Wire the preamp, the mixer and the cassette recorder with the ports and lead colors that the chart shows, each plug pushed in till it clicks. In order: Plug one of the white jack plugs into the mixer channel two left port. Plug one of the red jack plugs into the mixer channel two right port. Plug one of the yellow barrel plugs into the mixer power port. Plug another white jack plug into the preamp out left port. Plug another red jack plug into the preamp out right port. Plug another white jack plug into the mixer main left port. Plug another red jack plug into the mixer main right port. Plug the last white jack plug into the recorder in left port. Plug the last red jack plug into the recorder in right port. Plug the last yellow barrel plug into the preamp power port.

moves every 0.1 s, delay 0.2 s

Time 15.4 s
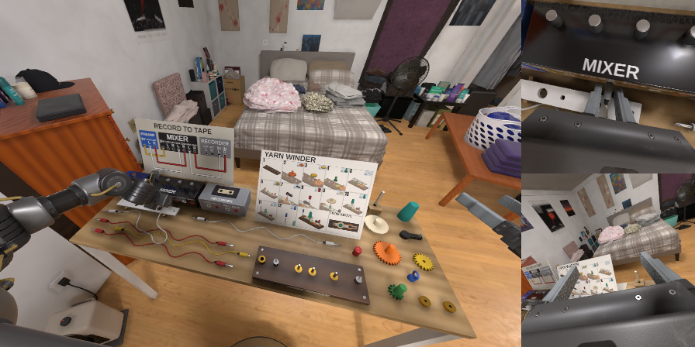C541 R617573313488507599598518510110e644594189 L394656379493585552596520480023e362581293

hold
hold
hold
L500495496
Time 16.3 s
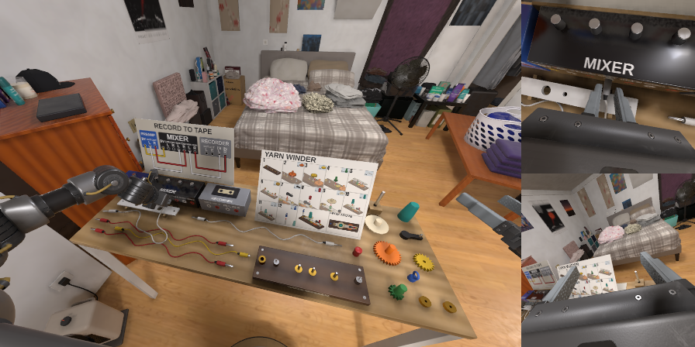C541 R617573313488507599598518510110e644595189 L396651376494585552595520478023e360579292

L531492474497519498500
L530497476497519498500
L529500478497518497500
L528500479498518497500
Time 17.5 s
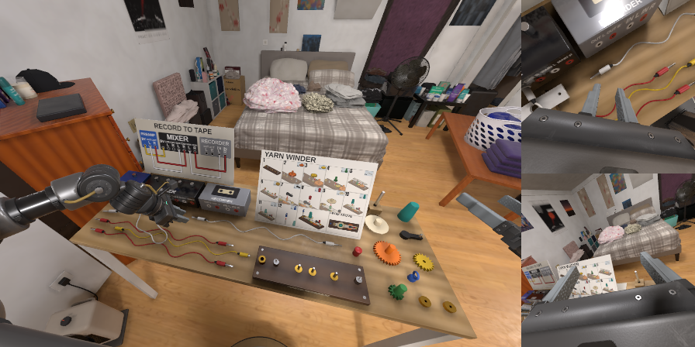C541 R617573313488507599598518510110e644595189 L431644348537588529551507414028e357577289

L530501476498518497500
L531503475498518498500
L530508478498516498500e516509517
L527512483498512498500
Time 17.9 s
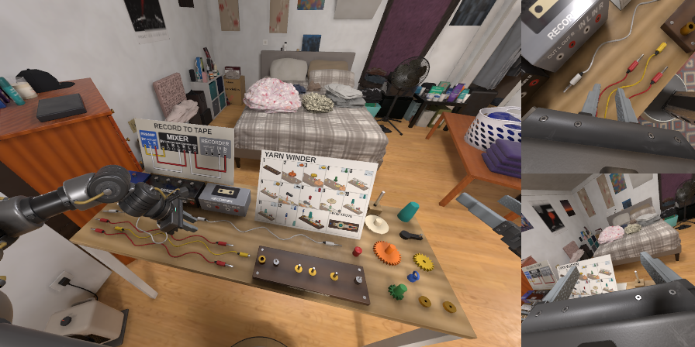C541 R617573313488507599598518510110e644595189 L443644338546588515526503404028e361580294

L519512489498507499500
L511510495499504500500
L505507498
L502504499
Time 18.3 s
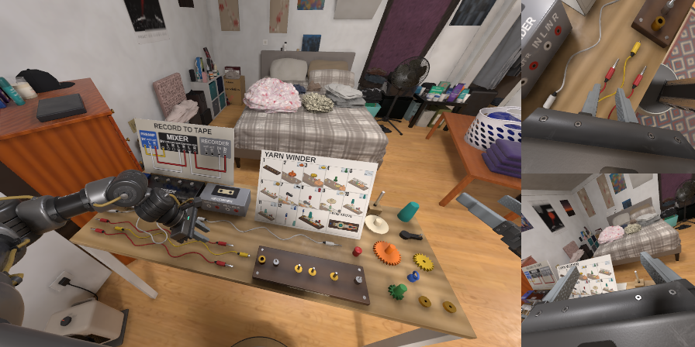C541 R617573313488507599598518510110e644595189 L453648332549587506512500401028e365583298

hold
hold
L503505499
L507511500
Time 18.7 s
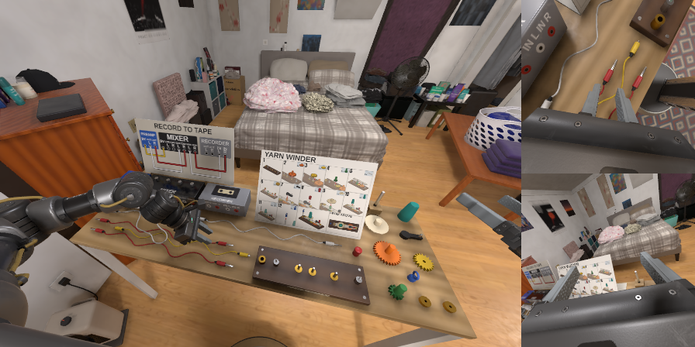C541 R617573313488507599598518510110e644595189 L454650332549587505510500401028e367584299

L513518501500499499500
L517522502500498499500
L515523501
L512519500
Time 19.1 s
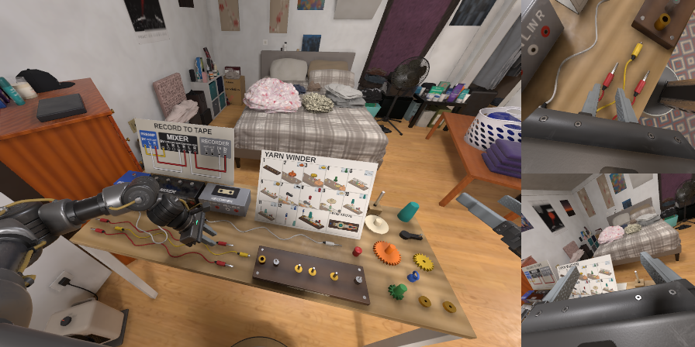C541 R617573313488507599598518510110e644595189 L458655333549587505511500401028e369587300

L508514499
L504508500
L501504500
L500502499
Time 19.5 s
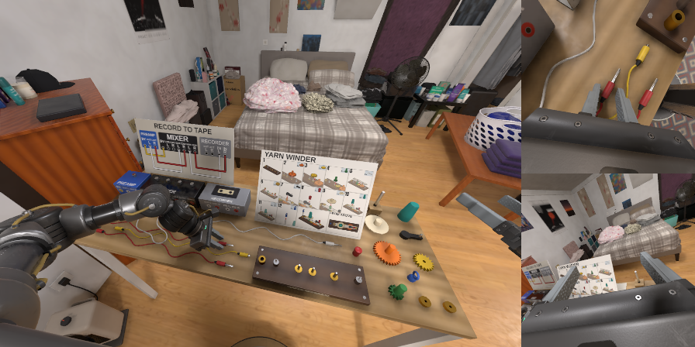C541 R617573313488507599598518510110e644595189 L463663333549587506512500401028e374593302

hold
L500500499500500500472
hold
hold
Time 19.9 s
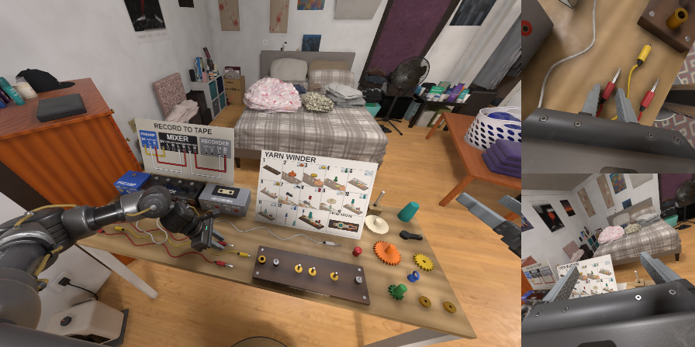C541 R617573313488507599598518510110e644595189 L463663333549587506512500401028e374594302

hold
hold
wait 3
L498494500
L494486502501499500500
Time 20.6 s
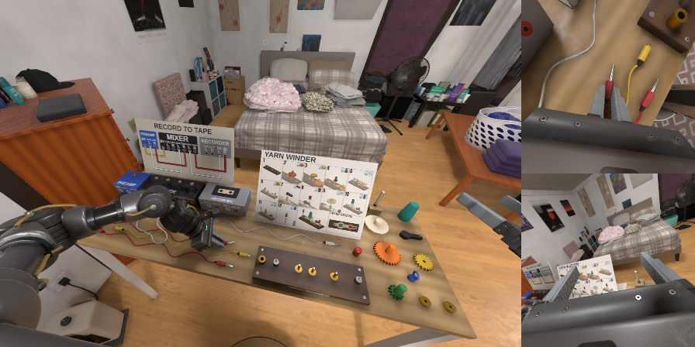C541 R617573313488507599598518510110e644595189 L463663334549587506512500401013e374594302

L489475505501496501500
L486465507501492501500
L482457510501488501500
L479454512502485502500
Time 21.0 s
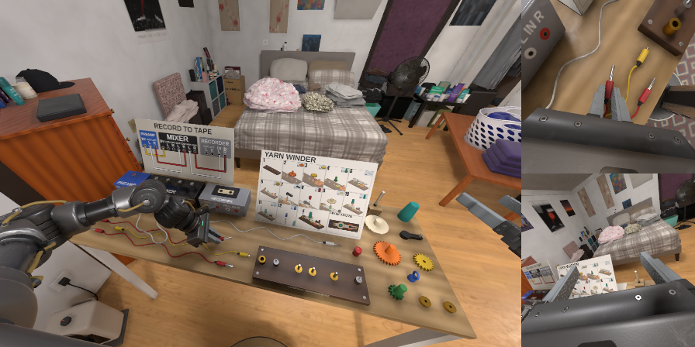C541 R617573313488507599598518510110e644595189 L460655335548587509516501401014e372590301

L476455514502482502500
L474459514502481502500
L471465514502481502500
L468471514502481502500
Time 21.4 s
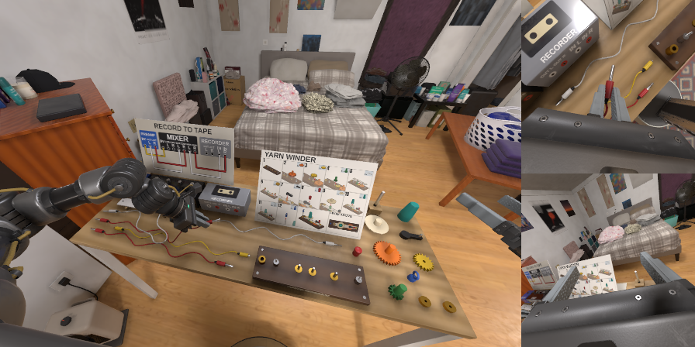C541 R617573313488507599598518510110e644595189 L449634342542588524542504409013e365576300

L464478514502481502500
L461485514502481502500e486481487
L458493516503481502500e488483486
L458500516503481502500e488490485
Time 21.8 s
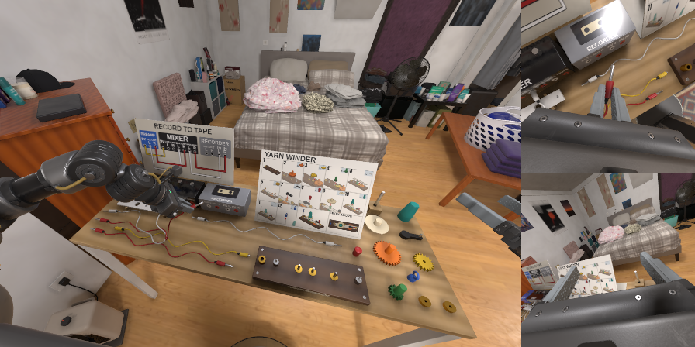C541 R617573313488507599598518510110e644595189 L436625347532588535563507422013e361570297

L458508515502481502500e491497487
L459515515502481503500
L461525515502481503500
L465532514503481502500
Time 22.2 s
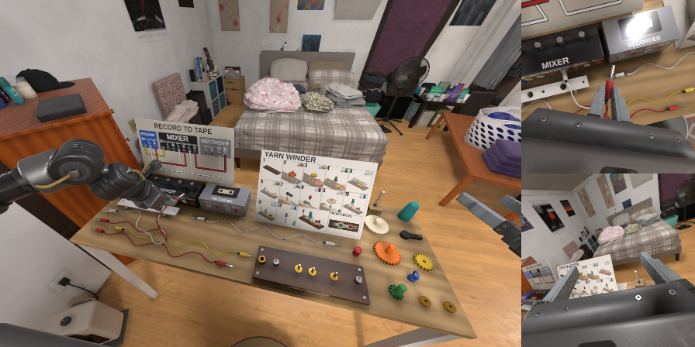C541 R617573313488507599598518510110e644595190 L419626354519587545581512443013e355565290

L471541514503482502500
L477545515503483502500
L485545515502486502500
L492539513502489501500
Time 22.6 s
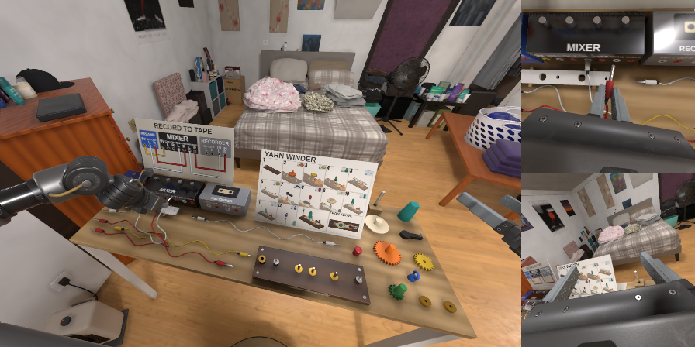C541 R617572313488507599598518510110e644595190 L405640361503586550593516467013e354569287

L498528509501494501500
L501517505
L502509502
L502504501
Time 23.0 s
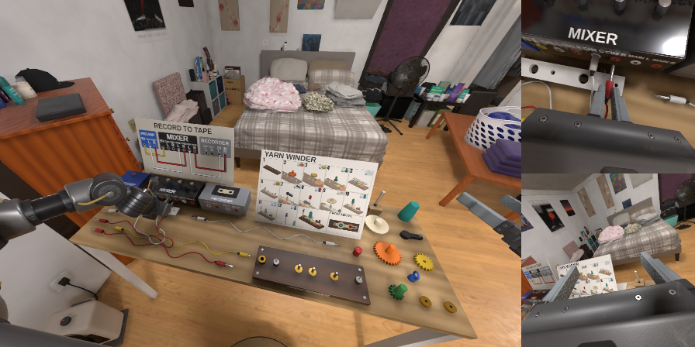C541 R617573313488507599598518510110e644595189 L401654366495586551596518480013e358577290

hold
hold
L500500499
hold
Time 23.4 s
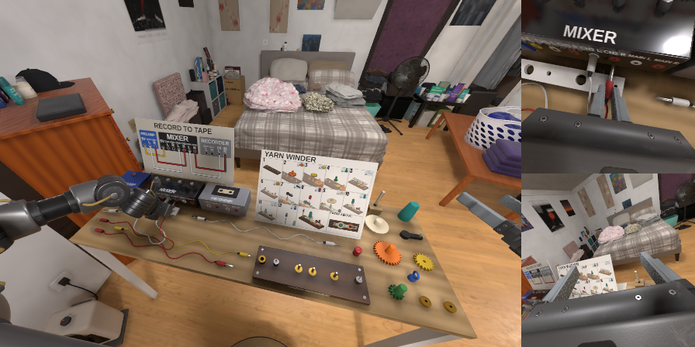C541 R617573313488507599598518510110e644595189 L402656367495586552596518480013e359578291

hold
L500500500
L500500502
L501500504
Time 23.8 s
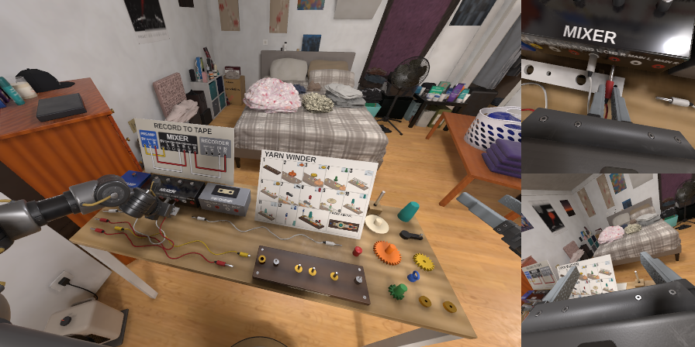C541 R617573313488507599598518510110e644595189 L402656367495586552596518480013e359578291

L501500504
L501500504
L501500504
L501500505
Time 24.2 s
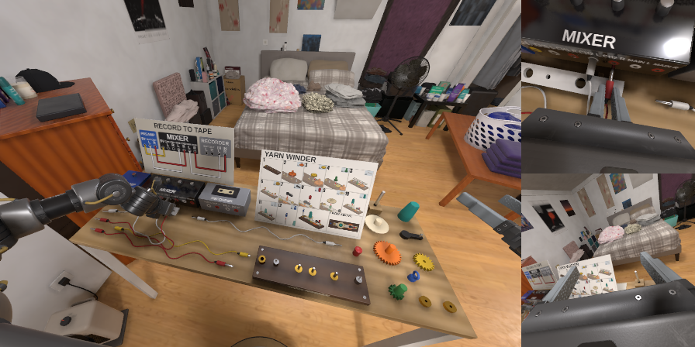C541 R617573313488507599598518510110e644595189 L402656369495586552596518480013e360579292

L502500505
L502500504
L501500504
L501500504
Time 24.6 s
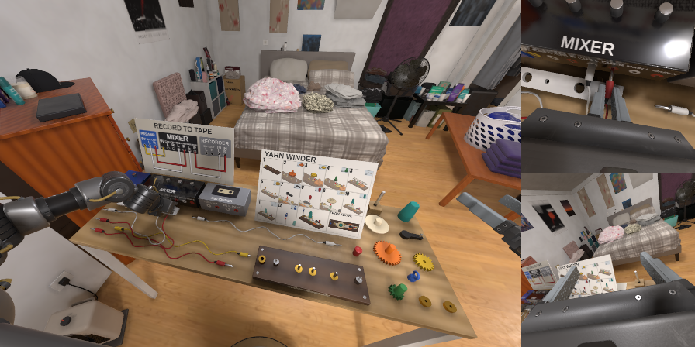C541 R617573313488507599598518510110e644595189 L403656371495586552596518480013e361579294

L501500504
L502500505
L502500507
L502500507
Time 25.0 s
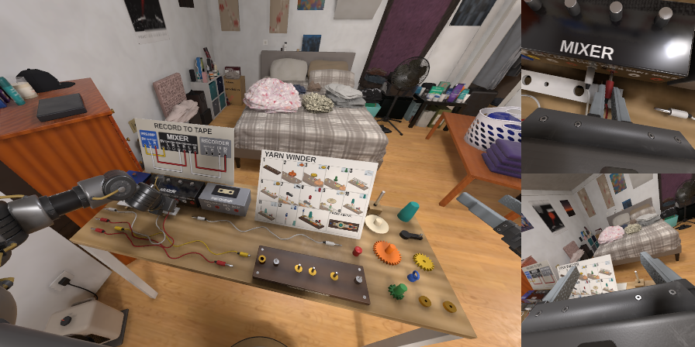C541 R617573313488507599598518510110e644595190 L403656373495586551596518480013e362580295

L502500506
L502500507
L502501508
L502501510
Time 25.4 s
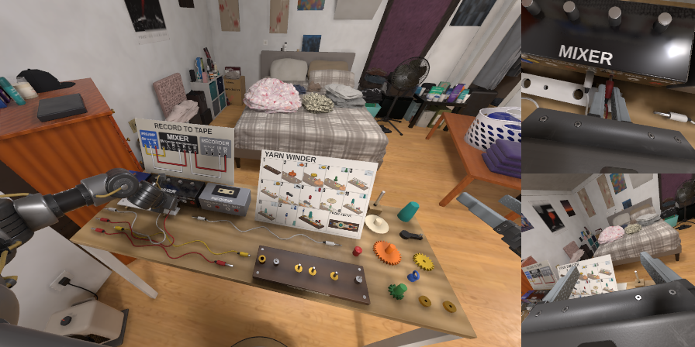C541 R617572313488507599598518510110e644595190 L404655375495586551596518480013e363580296

L502501510
L502501509
L502501509
L502501508
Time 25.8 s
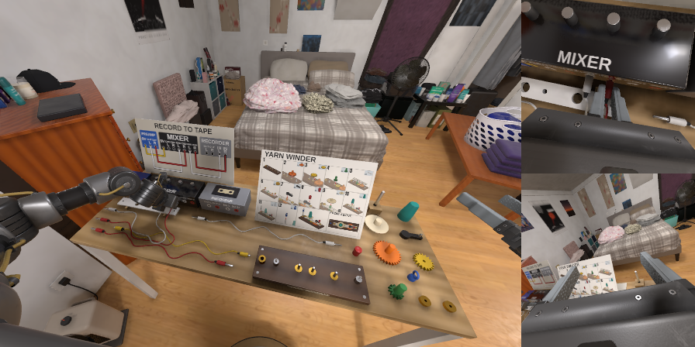C541 R617572313488507599598518510110e644595190 L404656377495586551596518480013e364581298

hold
hold
hold
L500500503
L500500499502500499514
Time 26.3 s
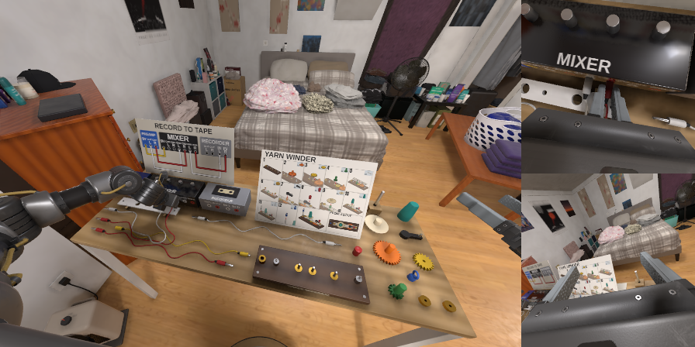C541 R617572313488507599598518510110e644595190 L404656377495586550596518480013e365581299

L500500499502500499511
hold
hold
hold
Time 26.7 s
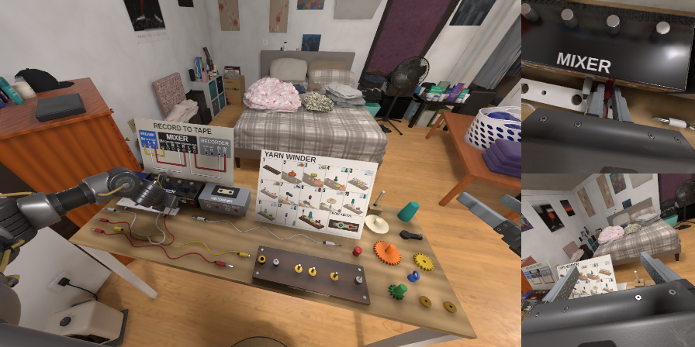C541 R617573313488507599598518510110e644595189 L404655376495586552596517480022e364580296

R499500499e503494501 L498500498
hold
hold
Re500505505 L501500499
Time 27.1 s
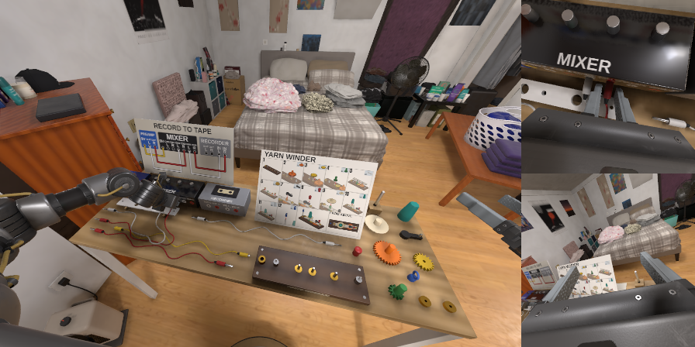C541 R617573313488507599598518510110e644595189 L404655376495585552596517480024e363581296

hold
hold
hold
R500500498 L500495496
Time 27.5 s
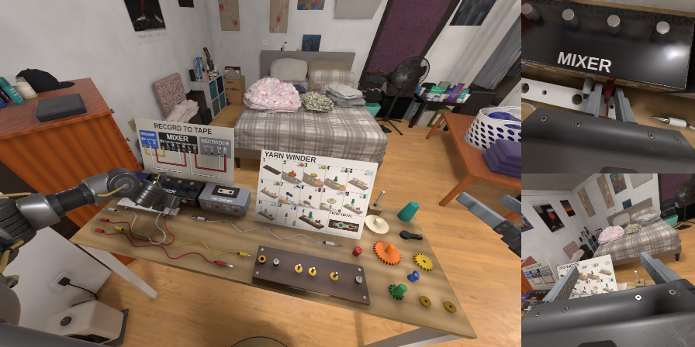C541 R617573313488507599598518510110e644595190 L404655376495585552596517480024e363580296

L501488493500501500500
L506479486499504500500
L513475478499508500505
L525478472499512499500
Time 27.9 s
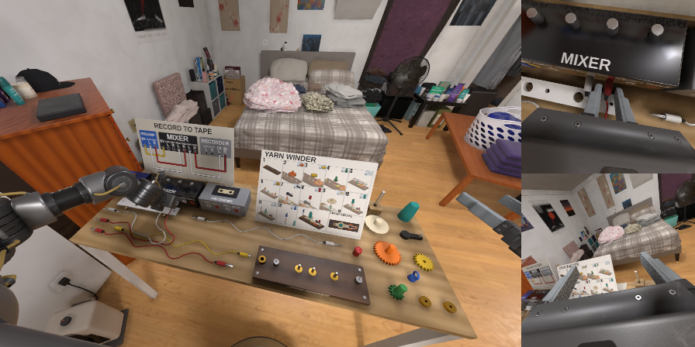C541 R617573313488507599598518510110e644595189 L404652374496585552596517479024e363579296

L534484469498516498500
L538492469497518498500
L538498472497519498500
L537501474498519497500
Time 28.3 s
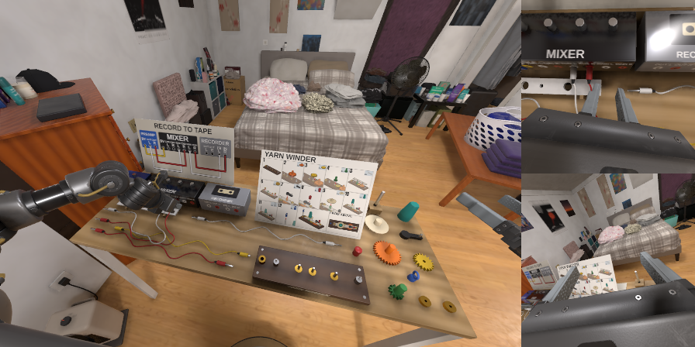C541 R617573313488507599598518510110e644595190 L415644363507586550591516461029e360575294

L534501475498519497500
L533501474498519498500
L533501475497519498500
L532501476497519498500
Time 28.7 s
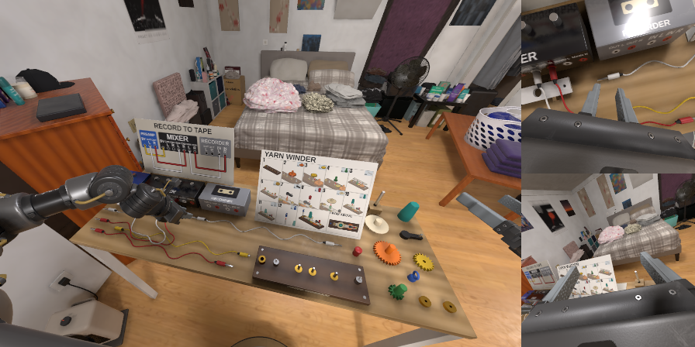C541 R617573313488507599598518510110e644595190 L430644353523587543577511437029e360576294

L531500476498519498500
L531500475498519497500
L533500474498519497500
L533500474498519498500
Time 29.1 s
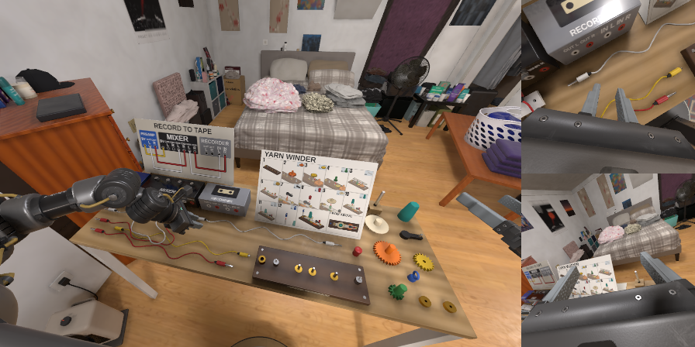C541 R617573313488507599598518510110e644595189 L444644343535588532557507418029e362578296

L535501472498519498500
L538502471497518498500e520508519
L539504470497518498500e524509521
L536507474498515498500
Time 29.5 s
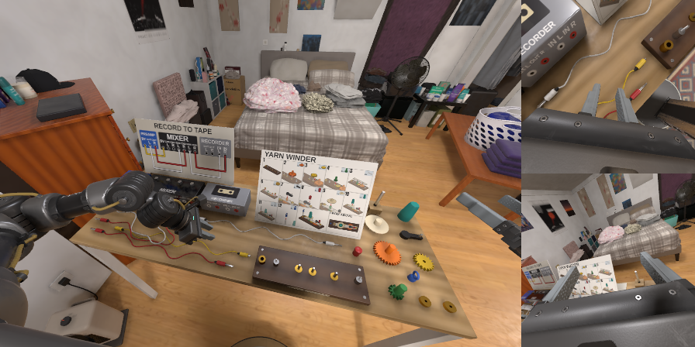C541 R617573313488507599598518510110e644595190 L458644332545587519532503405029e367581301

L531511480499512499500
L521512489499507499500
L512511495499503499500
L505507498
